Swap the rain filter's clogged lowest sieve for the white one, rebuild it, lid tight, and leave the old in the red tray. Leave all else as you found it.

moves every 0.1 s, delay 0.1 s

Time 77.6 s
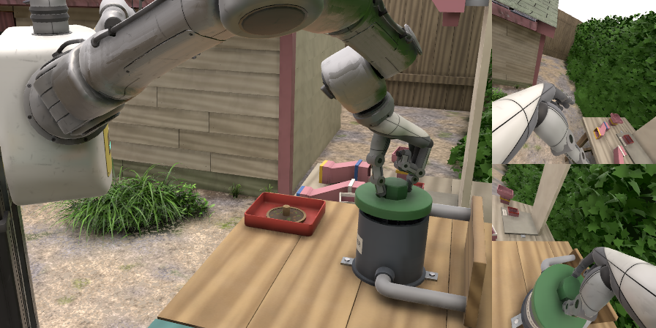C522 R563601467500600500596500529026t514520634i521576636m507548568r489547560e503512390 L456570653576557468466492406104t509510633i525388635m507387635r489387631e354608628

Rt509537489
Rt509537489
R499500498t510537488
R501503497t510537488
R502506497t510537488
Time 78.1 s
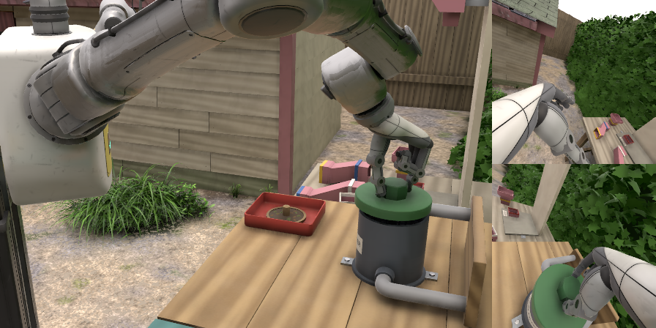C522 R563602467500600500596500529026t514520634i521576636m507548568r489547560e503513389 L457570653576557468466492406104t509510633i525388635m507387635r489387631e354608628

R502509498t511537488
R500509499t511537488
R499507499t511537488
R499504499500501500500t512537488
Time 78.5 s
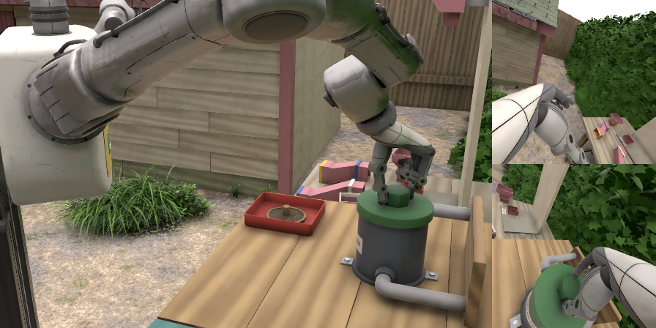C522 R564605467500600500596500529026t514520634i521576636m507548568r489547560e505514390 L457570653576557468466492406104t509510633i525388635m507387635r489387631e354608628

R499501499500504500500t512537488
R499500499500509500500t512537488
R499500498500519500500t512537488
R499500498500530500500t513537489e512491525
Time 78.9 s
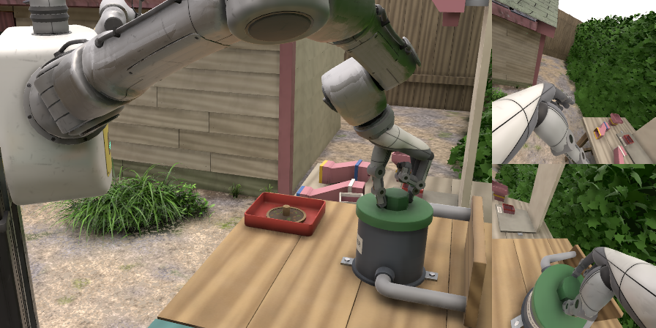C522 R564606467500600500598500520026t514520634i521576636m507548568r489547560e506514393 L456570653576557468466492406104t509510633i525388635m507387635r489387631e354608628

R499500499499542500500t513537488
R498500499499552500500t513537488
R499500500499557500500t514537488e524496554
R499500500499558500500t514537488
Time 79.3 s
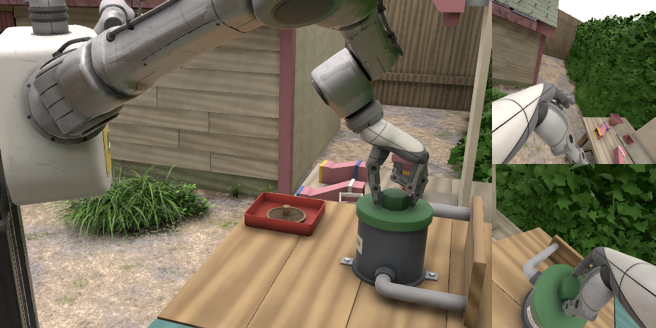C522 R563606466500600501585500448026t514520634i521576636m507548568r489547560e515511410 L457570653576557468466492406104t509510633i525388635m507387635r489387631e354608628

R499500500499558500500t514538488
R500500500500558500500t515538488e518512542
R500500501500558500500t515538488
R501500501500558500500t515538488
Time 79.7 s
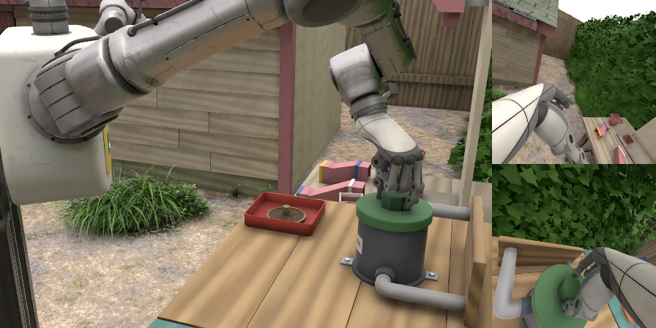C522 R563606467501600500519500402026t514520634i520576636m507548568r489547560e523515426 L456570653576557468466492406104t509510633i525388635m507387635r489387631e354608628

R502499500501558501500t516538488
R503500500501558500500t516538487e511523512
R503500500501558500500t516538487
R503499499501557500500t516538488
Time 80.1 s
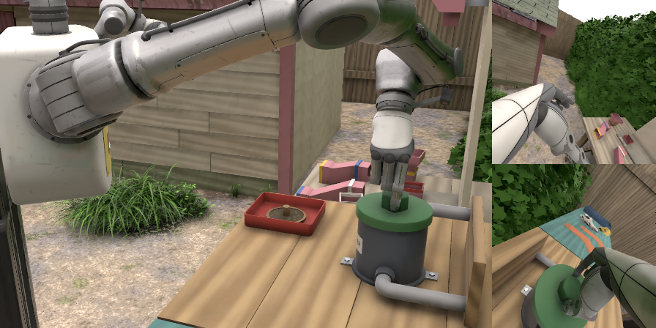C522 R562606467500600499440500420026t514521634i520577636m507548568r489547560e527524431 L456570653576557468466492406104t509510633i525388635m507387635r489387631e354608628

R503499498501558500500t516537488
R503499497501558499500t516536488e501516479
R503499497501558499500t516536488i502462485
R502499496501558499500t516536488
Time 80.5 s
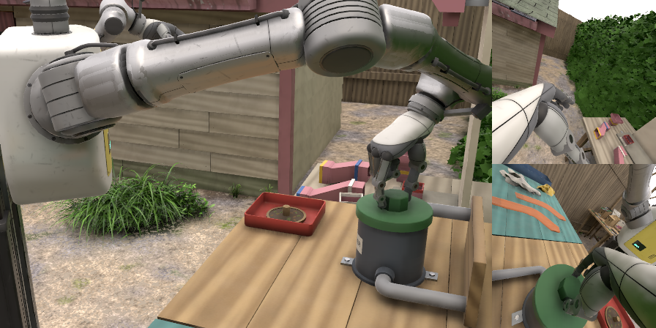C522 R563606468500600499402500480026t514521634i520577636m507548568r489547560e528531423 L456570653576557468466492406104t509510633i525388635m507387635r489387631e354608628

R502499496502558499500t516536488i503463486e489502458
R502499497502558499500t516536488i506464487e483496454
R501499496501559499500t516536488
R501499496501559499500t516536488i504463485
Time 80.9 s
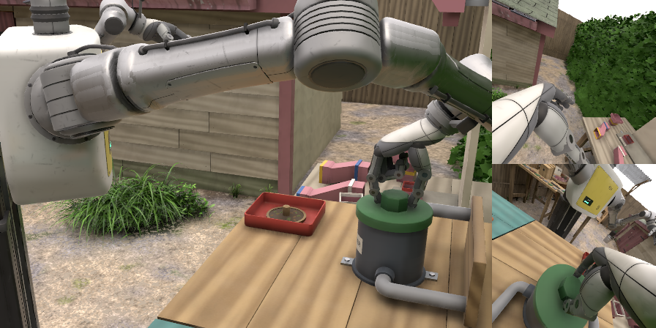C522 R563607468499600499419500559026t514521634i518578636m507548568r489547560e521530405 L457570653576557468466492406104t509510633i525388635m507387635r489387631e354608628

R500499496502559499500t516536488
R501499496502555498500t516536488i506464487e471486460
R500498497501535499500t516535488
R500498497501514499500t516535489
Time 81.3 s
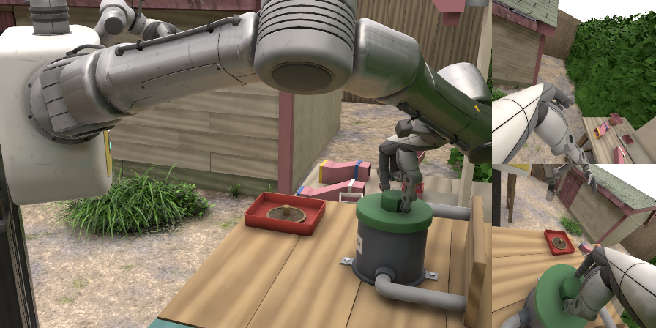C522 R563607468499600500487500599025t514522634i520578636m507548568r489547560e511525391 L456570653576557468466492406104t509510633i525388635m507387635r489387631e354608627

Rt516535489i502461485
Rt516534488i501460484
Rt512526493i500467488
R499499498500499499500t505509499i503489498
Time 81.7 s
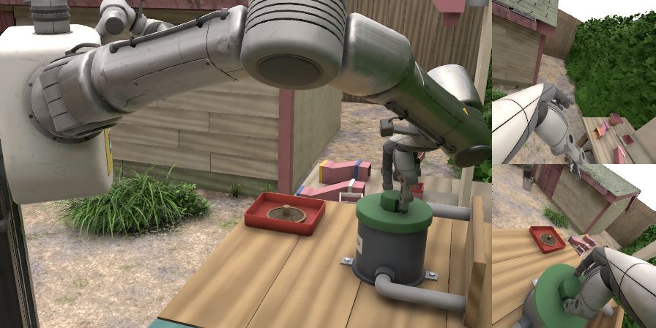C522 R563607467499600500490500599025t514522634i515578635m507548568r489547560e510525389 L457570653576557468466492406104t509510633i525388635m507387635r489387631e354608627

R499499498500497499500t500499500i505500501
R499499498500496499500i505500501
R498499498500493499500i503500500
R499499499500481499500t500499500i502499500
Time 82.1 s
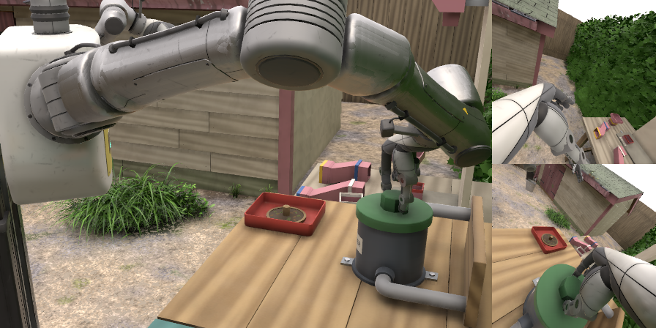C522 R563607467500600500485500599029t514520634i520581637m507548568r489547560e510526390 L457570653576557468466492406104t509510633i525388635m507387635r489387631e354608628

R500499499500468500500t500497500i502501500
R501500499499456500500t499494500i501506500m500499504r500499503
R501500500499448500500i498507499m500498507r500497506
R500499501500444500500t500497500i496504499m500498508r500497507e526508550
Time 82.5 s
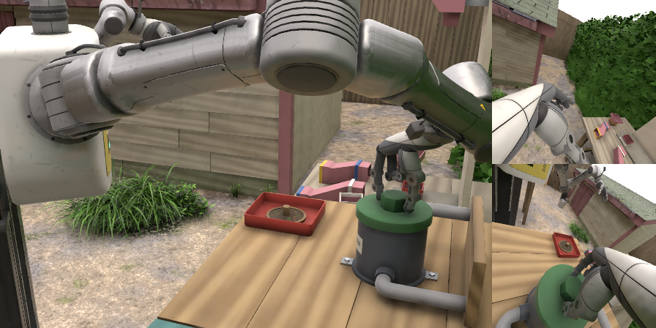C522 R563607467500600500432500573035t513515634i521587636m507547572r489545564e519530402 L457570653576557468466492406104t509510633i525388635m507387635r489387631e354608628

R499499500500444500500t500500501i496500499m500500507r500498506
R499498500499444500500m500501505r500500505
R499499499499444500500t500501500i499499500r500500503
R499499500499444500500e508494541
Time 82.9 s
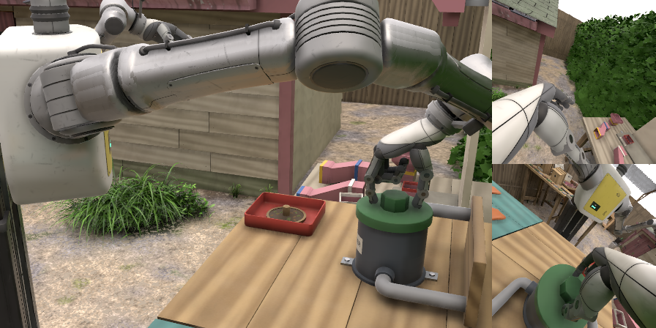C522 R563607467500600501401500511036t513515634i517587635m507547579r489544570e527531419 L457570653576557468466492406104t509510633i525388635m507387635r489387631e354608628

R499499500499444499500
R499499500499443499500m500500501
R500499499499443499500
R500499499499444499500e495479513
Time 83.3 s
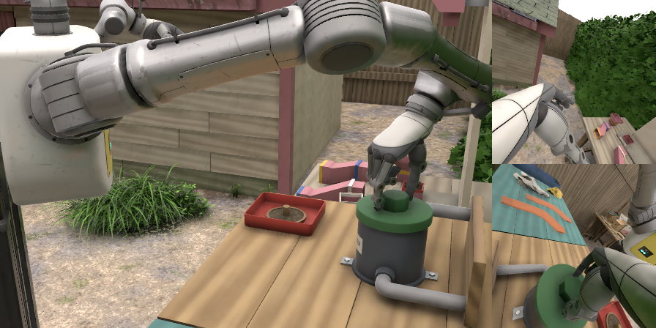C522 R563607467500600501423500436035t513516634i517586636m507547580r489544571e528526429 L456570653576557468466492406104t509510633i525388635m507387635r489387631e354608628

R500499499499444500500
R499498499499443500500
R500499499500444499500
R500499499501444499500e488480482
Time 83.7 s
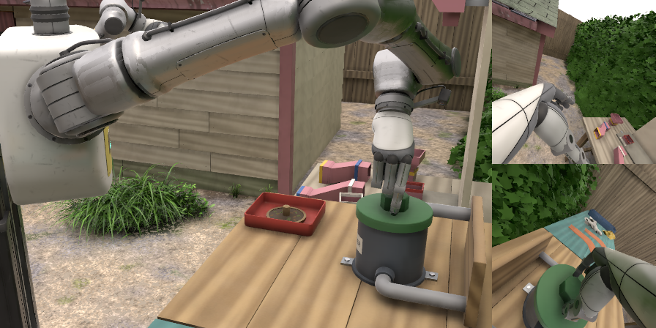C522 R563607467500600500494500400035t513516634i517586636m507547580r489544571e524517428 L457570653576557468466492406104t509510633i525388635m507387635r489387631e354608628

R499499499500444500500
R499498499500444500500
R499498499500444500500
R499499499501444499500e481495455
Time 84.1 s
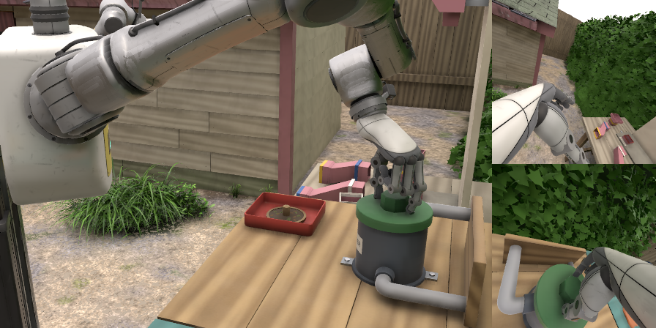C522 R563607467499600499575500434035t513516634i517586636m507547580r489544571e518511415 L456570653576557468466492406104t509510633i525388635m507387635r489387631e354608628

R499500499501444499500
R499499498501444500500
R499499498501448500500e477508453
R499499498502467499500
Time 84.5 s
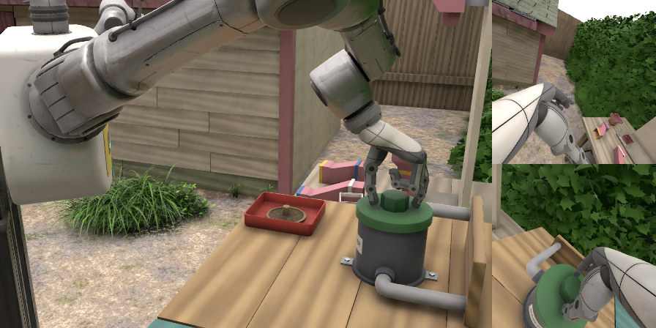C522 R563607467500600499600500508035t513516634i517586636m507547580r489544571e508513396 L456570653576557468466492406104t509510633i525388635m507387635r489387631e354608628

R500499499502487499500
hold
hold
R499499499500502501500i500498500
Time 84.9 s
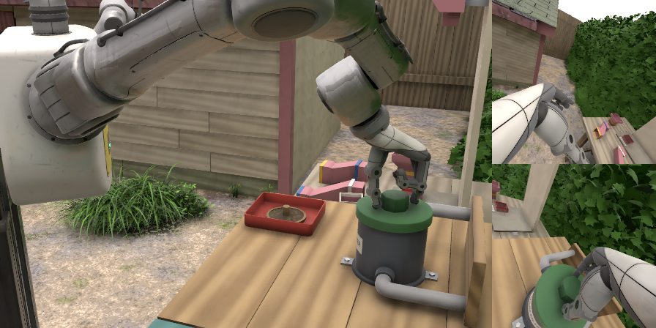C522 R563607467501600500598499519035t513516634i517586636m507547580r489544571e506513393 L457570653576557468466492406104t509510633i525388635m507387635r489387631e354608628

R498499499500503501500t501504500i500495500
R499499499500503500500t501507500i499492500
R499500499501502500500t502510500i500490500
R499500499501503500500t502509500i500489500
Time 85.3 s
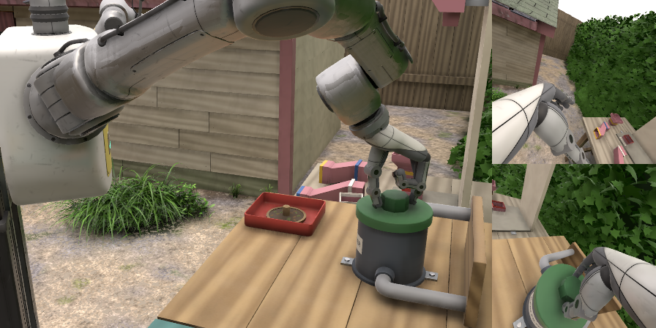C522 R563606467500600500599500516028t514520634i516581636m507547580r489544571e507513393 L457570653576557468466492406104t509510633i525388635m507387635r489387631e354608628

R499499499500506500500t500504499i501493498m500500499
R499500499500517500500t501518496i503479494m500500497r500500498
R499500500500530500500t503531490i505467488m500500496r500500497
R499500500500544500500t503535489i505465487r500500497e520493542
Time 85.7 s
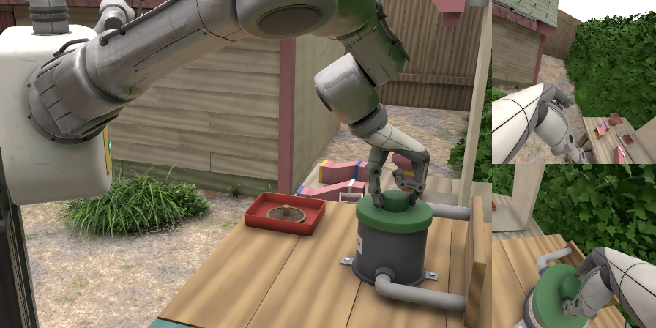C522 R563607467500600501600500499026t514521634i517579635m507547578r489544570e510512398 L457570653576557468466492406104t509510633i525388635m507387635r489387631e354608628

R499499501499553500500t503536489i504463487m500500497r500500497
R499499502499557500500t503536489i501464487m500500497r500500497
R500500502499558500500t504536488m500500497r500500497e521505551
R501500503500558500500t503536488m500500497r500501497
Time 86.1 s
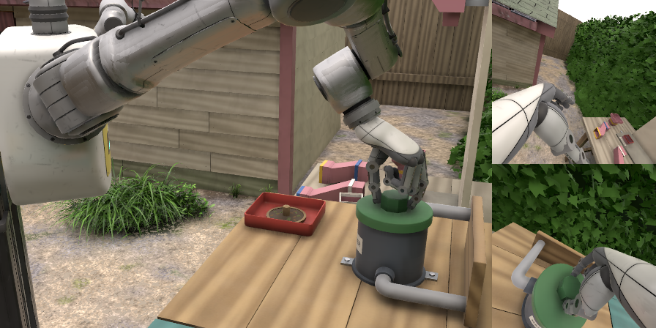C522 R562607466500600500572501430024t514521634i530575636m507547574r489544566e519512417 L457570652576557468466492406104t509510633i525388635m507387635r489387631e354608628

R503500504500557499500t504536489i489469488m500500497r500501497
R504500504500557499500t503536488m500500497r500501497
R504500502500558500500t504536488i491468487m500500497e513520524
R503500500500558500500t503535489i497465486m500501497r500501498
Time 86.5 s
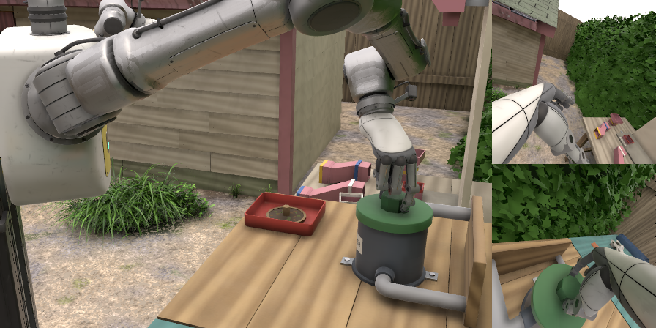C522 R562607467500600500498500400025t514522634i523577636m507547570r489545562e525519429 L456570653576557468466492406104t509510633i525388635m507387635r489387631e354608628

R503500499500558499500t502535489
R506500499500558499500t503535489i490467487m500501499r500502499
R508500497500558499500t504535489i484471489
R506500496501558500500t503535488i489468487e502515484
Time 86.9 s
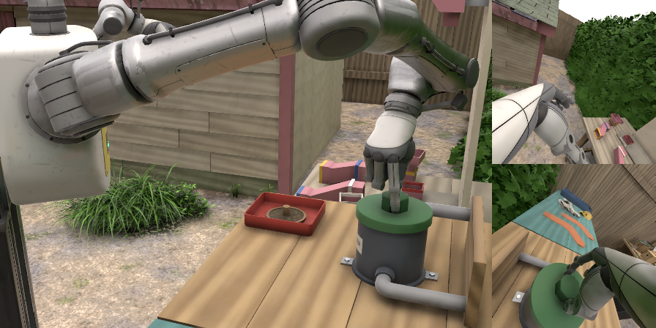C522 R562607468500600500425499434025t514522634i526577636m507548568r489547560e528528429 L456570653576557468466492406104t509510633i525388635m507387635r489387631e354608628

R502500497501558499500t502534489i498464486e499512476
R501500496500558499500t501534489i499463485
R501500496500558500500t501534489
R501500495501558500500t500534489i496465486
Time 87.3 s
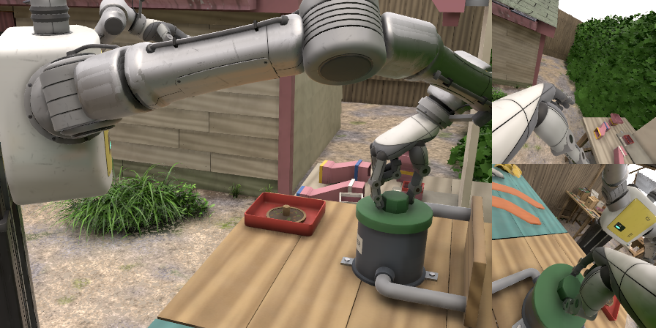C522 R563607469500600499402500520025t514522634i526577636m507549568r489547560e527532417 L456571653576557468466492406104t509510633i525388635m507387635r489387631e354608628

R500500494501558499500t499535489e482495453
R499499495501551499500t499535489
R499499496501543500500t498534489i502463486
R499499497501536500500t496535489i503462485
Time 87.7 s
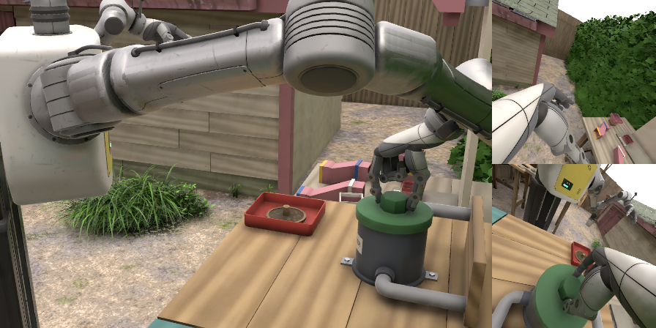C522 R563607468500600499440501580026t514521634i518578635m507549568r489547560e518530400 L457570653576557468466492406104t509510633i525388635m507387635r489387631e354609628

R499499497501532500500t495535488
R499499497501529500500t494535488
R498499496501525500500t493535488i499465486
R497499496501516499500t492535488i498466487
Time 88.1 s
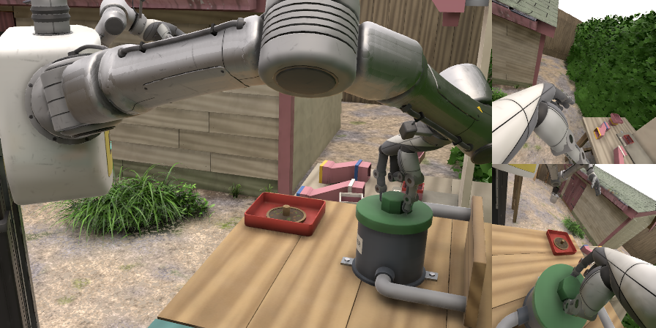C522 R564607468500600500473500596025t514521634i525577636m507549568r489547560e512528391 L457570653576557468466492406104t509510633i525388635m507387635r489387631e354608628

Rt503536489
Rt503536489
Rt503535489i502464486
R501499498500502500500t501535489i504463486
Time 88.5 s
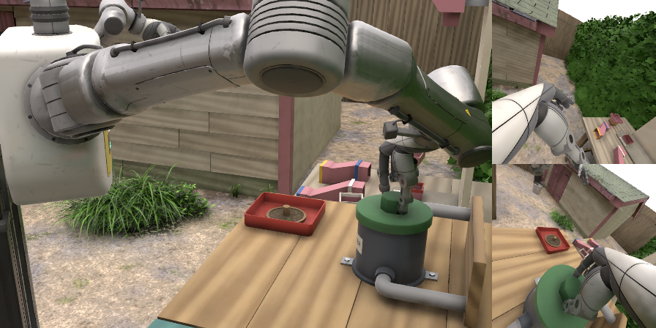C522 R562607468500600500481500598026t514521634i517577635m507549568r489547560e511528390 L456570653576557468466492406104t509510633i525388635m507387635r489387631e354608628

R501499497500503500500t500536489
R501499497500505500500t499536489
R499499497500510500500t498535489
R499499497500515500500t497535489i500464486
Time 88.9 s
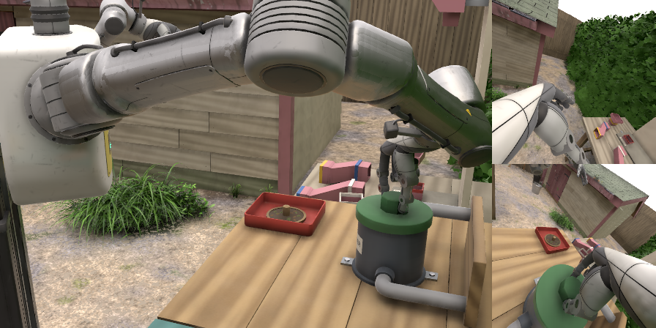C522 R563607468500600500487500599025t514522634i522577636m507549568r489547560e510527389 L457570653576557468466492406104t509510633i525388635m507387635r489387631e354608628

R499499497500517500500t496535489e492492493
R498499497500517499500t496535488i498465486
R498499498500512499500t495535489
Rt495534489i497466487
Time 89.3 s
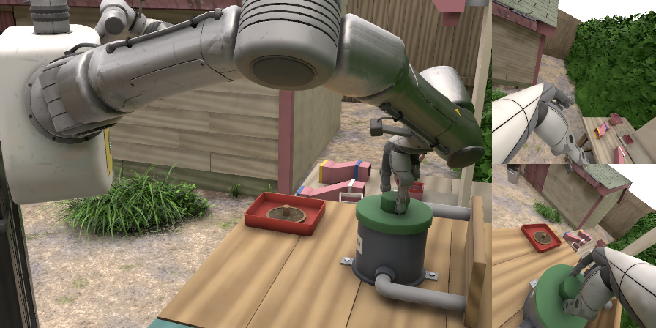C522 R563607467500600500506500600025t514522634i526577636m507549568r489547560e507524387 L457570653576557468466492406104t509510633i525388635m507387635r489387631e354608627

Rt494534489i495467488
Rt493534488i493469488
R499499498t497526493i495475492
Rt498509498i503490498
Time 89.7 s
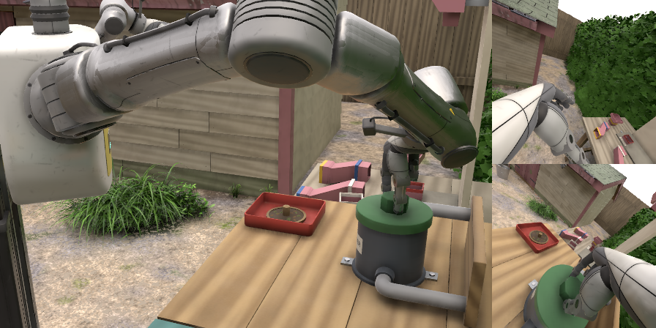C522 R562607468500600500507500600025t514522634i521577636m507549568r489547560e507524387 L456570653576557468466492406104t509510633i525388635m507387635r489387631e354608628

R503498498t500499500i506499500
R501497498500502500500i504500500
R500495498t500499500i502500500
R499484499i501500500
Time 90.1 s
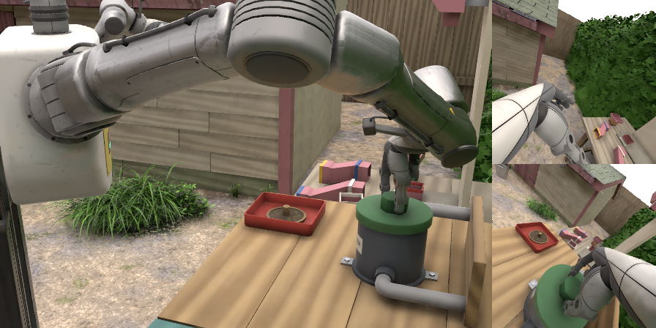C522 R563607467500600500508500600028t514520634i528579636m507549568r489547560e507524387 L457570653576557468466492406104t509510633i525388635m507387635r489387631e354608628

R497471499501500498500t500497500i499503500m500499502r500499502e491494493
R488462497502500492500t499492500i497509500m500499505r500498505e480491482
R478462494502500487500t498490500i494513500m500500506r500497507
R471469493503500483500t498490500i492513499m500500507r500498507
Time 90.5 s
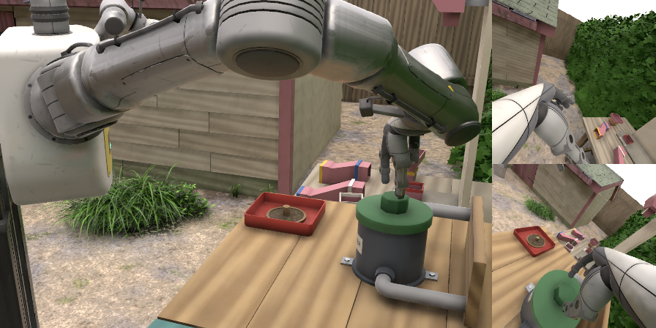C522 R560595467507600501509498600035t513515634i526586636m507548571r489545564e498520380 L457570653576557468466492406104t509510633i525388635m507387635r489387631e354608628

R468480493504500481500t498490500i493512499m500500506r500499505
R468487494504500481500t498490500i495512499m500499505r500500503e464508469
R468490494504500481500t498491500i497510500r500500502
R468490494504500481500t499495500i498505500
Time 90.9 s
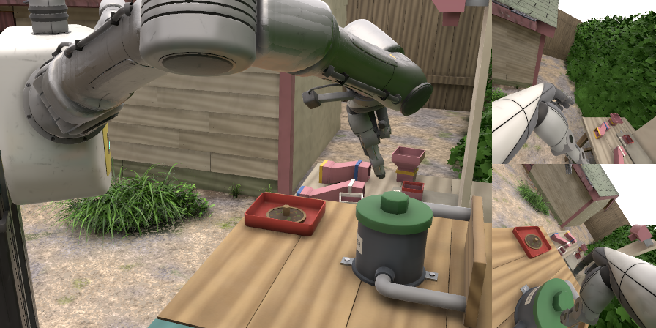C522 R548587465535594505508492599057t511502634i518603635m507547579r489544570e482522367 L456570653576557468466492406104t509510633i525388635m507387635r489387631e354609628

R468490494504499481500i499500500m500500501
R468490494503499481500i500498500
R469491494503500482500
R475492495503500485500i500499500
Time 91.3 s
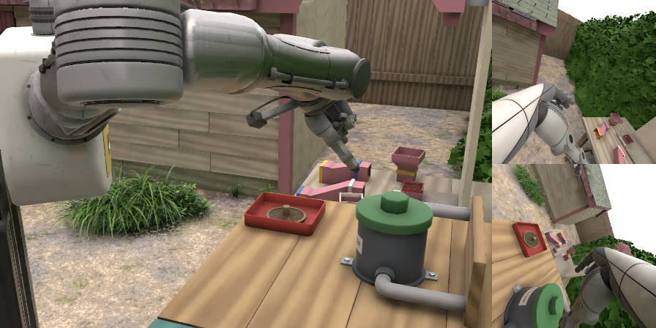C522 R535581463562578510503484599061t510498634i516604635m507547580r489544571e467528358 L456570653576557468466492406104t509510633i525388635m507387635r489387631e354608628

R482495496502500489500
R491498498
R497499499
R499499500499500500500
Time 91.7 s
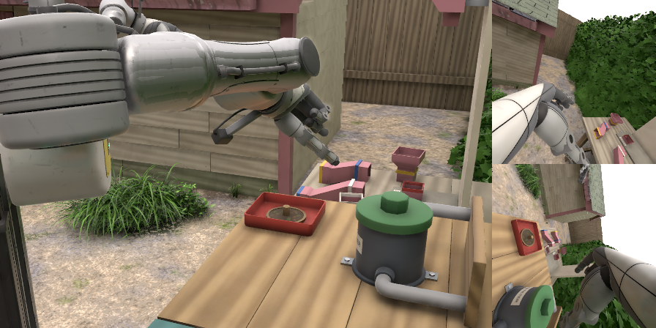C522 R530580462570571511502483598061t510498634i516603635m507547580r489544571e461532356 L457570653576557468466492406104t509510633i525388635m507387635r489387631e354608628

hold
hold
R499500499
hold
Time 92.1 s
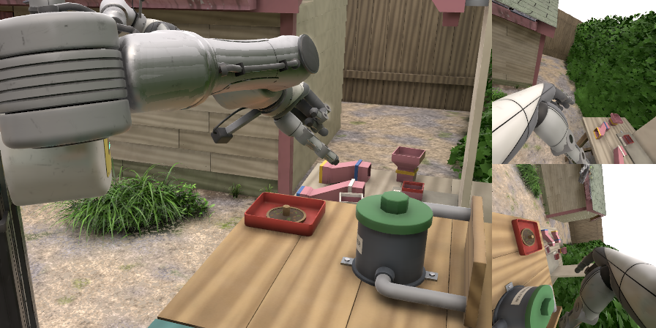C522 R530580462570571511502483599061t510498634i516603635m507547580r489544571e461531356 L457570653576557468466492406104t509510633i525388635m507387635r489387631e354608628

hold
hold
hold
hold
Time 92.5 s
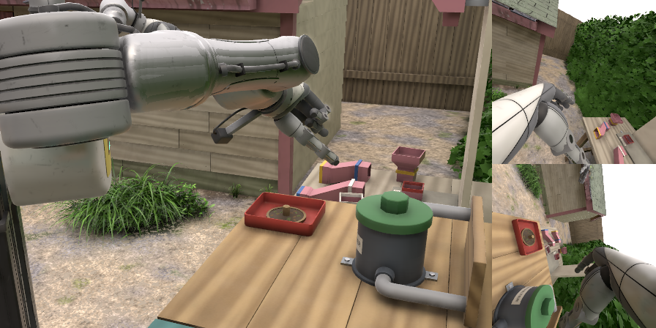C522 R530580462570571511502483599061t510498634i516603635m507547580r489544571e461531356 L457570653576557468466492406104t509510633i525388635m507387635r489387631e354608628

hold
hold
hold
hold
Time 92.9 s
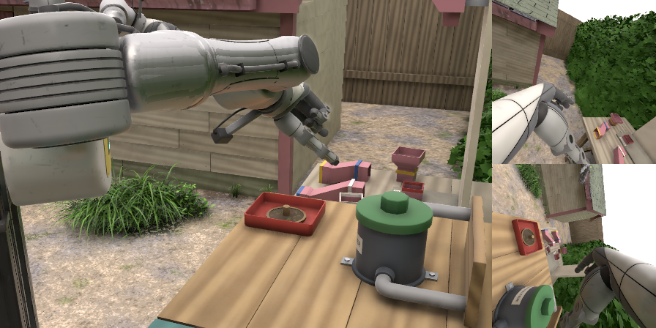C522 R530580462570571511502483599061t510498634i516603635m507547580r489544571e461531356 L457570653576557468466492406104t509510633i525388635m507387635r489387631e354608628

done
